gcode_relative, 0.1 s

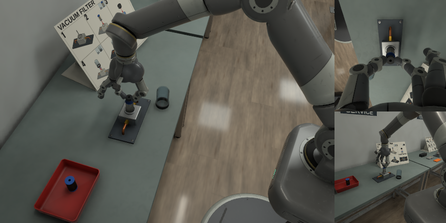R 699 1 137, 0 0 -100, 98 18 0, 18, tips 0 -21 176, 30 95 176, 0 21 178, -30 95 176. Camera 277 574 936, 26 -57 -78, -88 -48 5

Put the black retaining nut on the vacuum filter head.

G91 G1 X-0.2 Y0.0 Z-2.4 A0.0 B0.0 C0.0 S3.0
M100 (thumb) 0.0 1.6 -1.0
M100 (middle) 0.0 -4.1 -1.9
